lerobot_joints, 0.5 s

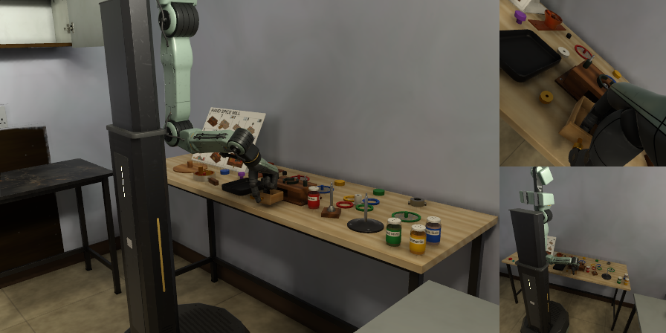R joints 81 -12 110 38 -98 -88, 244 -243 862, 0 -1 -100, 98 22 0, 11, tips 20 34 148, 21 76 150, 8 54 76, -14 52 68. Torso joints 775. Base. Camera -721 -1520 1391, 56 79 -25, 81 -59 -3
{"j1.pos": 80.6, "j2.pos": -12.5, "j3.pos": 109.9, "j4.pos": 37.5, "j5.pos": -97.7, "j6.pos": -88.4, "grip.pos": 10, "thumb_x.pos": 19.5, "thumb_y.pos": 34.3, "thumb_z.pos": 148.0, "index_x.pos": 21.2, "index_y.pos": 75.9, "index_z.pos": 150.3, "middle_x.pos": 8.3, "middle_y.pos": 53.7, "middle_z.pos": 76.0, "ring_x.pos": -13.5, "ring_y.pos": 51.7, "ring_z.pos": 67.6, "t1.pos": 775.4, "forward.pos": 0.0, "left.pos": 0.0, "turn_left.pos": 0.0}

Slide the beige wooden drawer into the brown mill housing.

{"j1.pos": 79.5, "j2.pos": -12.3, "j3.pos": 108.1, "j4.pos": 39.9, "j5.pos": -95.6, "j6.pos": -87.6, "grip.pos": 0, "thumb_x.pos": 21.4, "thumb_y.pos": 47.1, "thumb_z.pos": 144.7, "index_x.pos": 23.0, "index_y.pos": 62.8, "index_z.pos": 146.6, "middle_x.pos": 8.3, "middle_y.pos": 52.9, "middle_z.pos": 76.6, "ring_x.pos": -13.5, "ring_y.pos": 50.8, "ring_z.pos": 68.1, "t1.pos": 775.4, "forward.pos": 0.0, "left.pos": 0.0, "turn_left.pos": 0.0}
